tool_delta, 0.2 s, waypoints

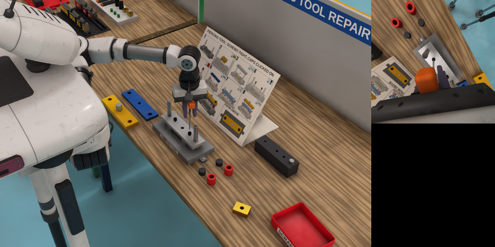R 8 977 1163, 1 100 -1, -98 1 -19, 21. Base. Camera 1140, 0 66 75, 100 1 0

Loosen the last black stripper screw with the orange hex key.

R500500492499501608479 B500500500
